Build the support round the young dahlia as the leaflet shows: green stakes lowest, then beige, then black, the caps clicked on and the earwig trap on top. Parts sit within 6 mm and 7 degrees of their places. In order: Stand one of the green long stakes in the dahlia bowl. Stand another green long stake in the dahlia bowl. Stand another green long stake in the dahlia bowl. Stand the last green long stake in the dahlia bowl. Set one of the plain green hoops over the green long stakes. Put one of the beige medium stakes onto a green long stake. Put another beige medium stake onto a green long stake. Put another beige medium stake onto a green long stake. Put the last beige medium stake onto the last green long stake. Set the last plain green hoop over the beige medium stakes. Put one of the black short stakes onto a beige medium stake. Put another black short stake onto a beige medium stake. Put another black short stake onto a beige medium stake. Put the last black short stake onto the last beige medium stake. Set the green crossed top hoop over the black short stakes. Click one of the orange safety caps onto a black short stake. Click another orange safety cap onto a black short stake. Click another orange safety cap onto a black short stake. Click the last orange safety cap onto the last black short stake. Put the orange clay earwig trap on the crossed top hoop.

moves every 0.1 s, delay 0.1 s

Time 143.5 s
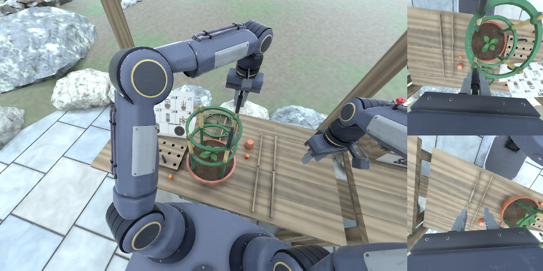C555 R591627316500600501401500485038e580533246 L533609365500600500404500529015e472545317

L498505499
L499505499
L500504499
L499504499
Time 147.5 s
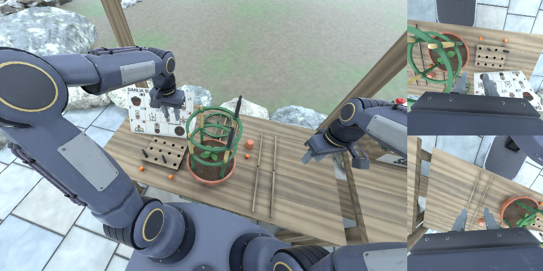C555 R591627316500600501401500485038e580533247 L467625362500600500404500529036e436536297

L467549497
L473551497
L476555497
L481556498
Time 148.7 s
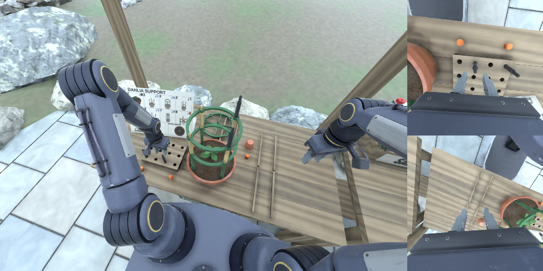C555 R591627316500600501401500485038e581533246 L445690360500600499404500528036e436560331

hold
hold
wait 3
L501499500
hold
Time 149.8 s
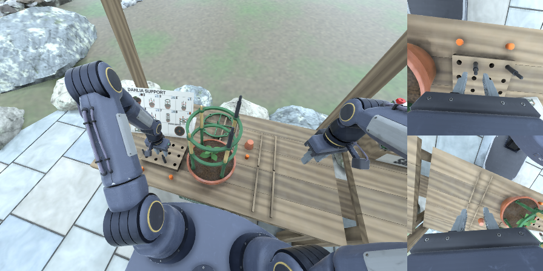C555 R591627316500600501401500485038e581533246 L445693360500600500404500529036e437562333

L500521499
L499529499
L499531498
L500527498
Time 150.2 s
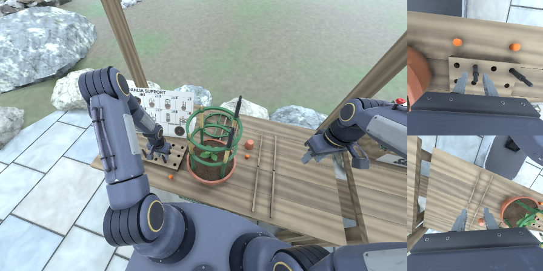C555 R591627316500600501401500485038e581533246 L445703360500600500404500529036e438568338

L500520499
L500515499
L500511499
L500506499
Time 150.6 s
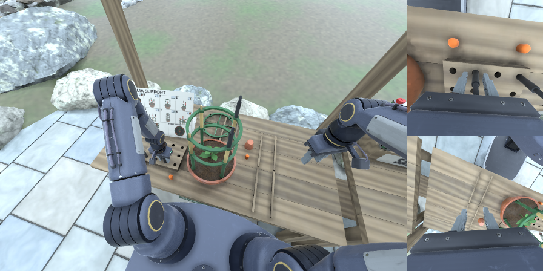C555 R591627316500600501401500485038e581533246 L445712360500600500404500529036e439576343

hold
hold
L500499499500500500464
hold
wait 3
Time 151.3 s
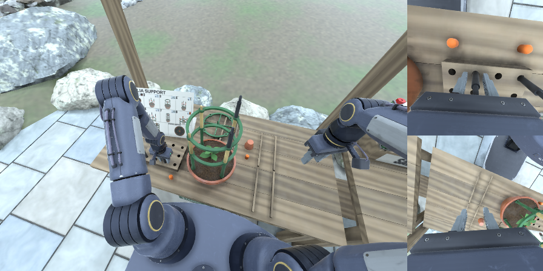C555 R591627316500600501401500485038e581533246 L445713360500600500404500528033e440578344

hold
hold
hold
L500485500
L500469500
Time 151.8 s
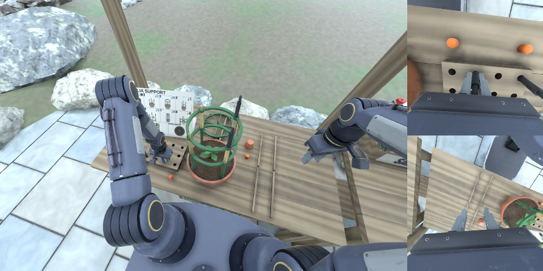C555 R591627316500600501401500485038e581533246 L445713360500600500404500528015e440578344

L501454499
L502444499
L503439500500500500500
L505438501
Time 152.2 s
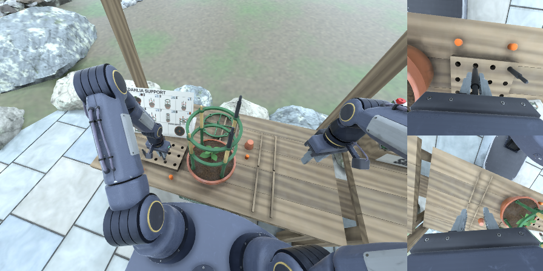C555 R591627316500600500401500485038e581533246 L445695360500600500404500528015e437562334

L508437501e493465458
L511439502
L513439503
L517439505
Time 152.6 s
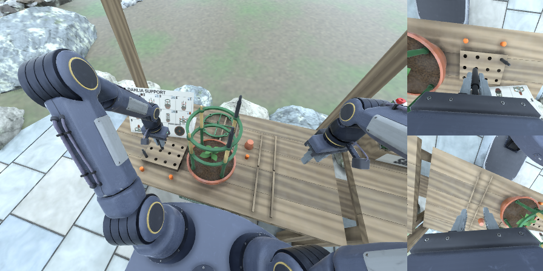C555 R591627316500600500401500485038e581533246 L449667361500600500404500528015e435546315

L522440507
L526442507
L531445508
L535448510
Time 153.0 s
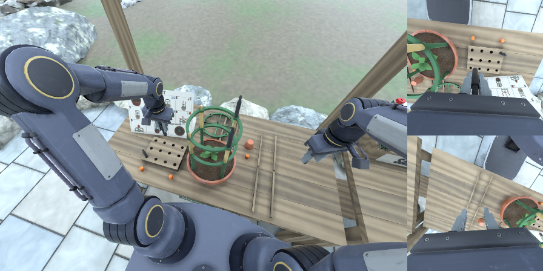C555 R591627316500600501401500485038e580533246 L458641364500600500404500529015e436538303

L540453512
L544457513
L546458514
L546459514
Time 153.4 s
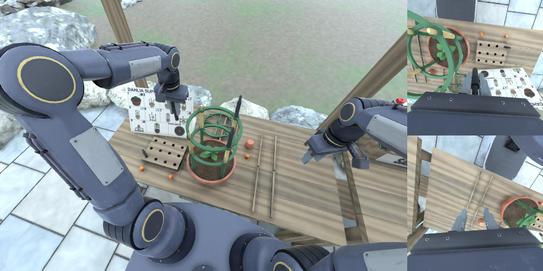C555 R591627316500600501401500485038e580533246 L475620369500600500404500529015e440537303

L544463512
L538471510
L529485508
L517500505
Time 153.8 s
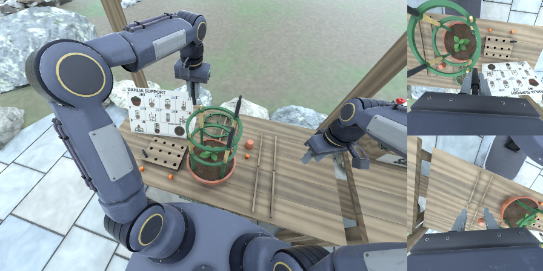C555 R591627316500600501401500485038e580533246 L491606374500600500404500529015e449539310

L507509502
L501512500
L499508499
L499503499
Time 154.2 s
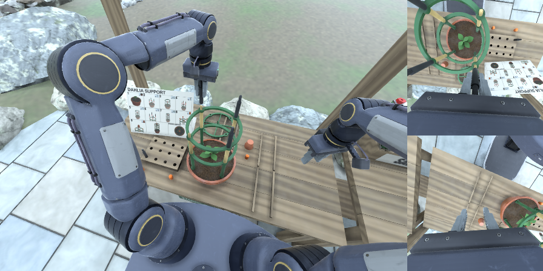C555 R591627316500600501401500485038e580533246 L498607376500600500404500529015e452541312

hold
hold
hold
L500501499
L500504499
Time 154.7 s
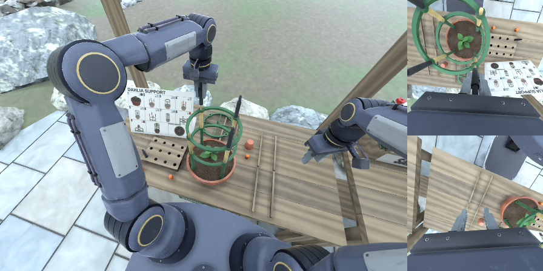C555 R591627316500600501401500485038e580533246 L498608376500600500404500529015e452541313

L499505499
L499505499
L499505499
L499505499
